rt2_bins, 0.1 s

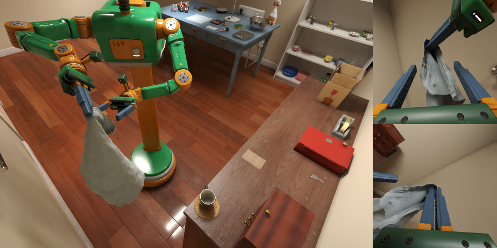R 551 -16 1219, 85 47 -22, 44 -41 80, 2. L 498 -8 1157, 91 -21 37, -19 -98 -10, 80. Camera 908 200 1554, -69 6 -72, 4 100 5

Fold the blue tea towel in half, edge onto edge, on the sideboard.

0 128 128 128 128 128 128 255 133 127 130 128 128 128 0
